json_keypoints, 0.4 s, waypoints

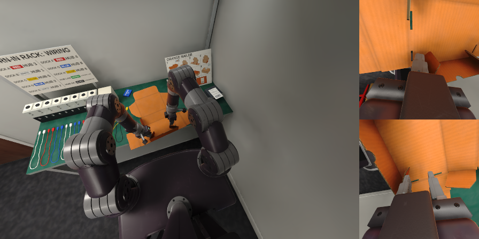R 452 -96 872, 3 12 -99, 100 1 3, 42. L 401 77 833, 5 -30 -95, 0 -95 30, 0. Base. Camera 7 -21 1659, 48 -16 -86, -32 -95 0
{"right": {"points": [448.4, -110.6, 991.3, 420.9, -96.2, 871.3, 482.5, -95.8, 873.1]}, "left": {"points": [395.4, 113.0, 946.9, 401.2, 67.3, 835.7, 401.2, 86.4, 829.6]}, "base": [0.0, 0.0, 0.000]}

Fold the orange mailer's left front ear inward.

{"right": {"points": [462.8, -96.8, 1015.0, 428.0, -89.6, 894.8, 500.2, -83.7, 896.1]}, "left": {"points": [390.3, 119.8, 951.6, 401.3, 73.3, 841.1, 400.5, 92.5, 834.8]}, "base": [0.1, -0.1, 0.000]}
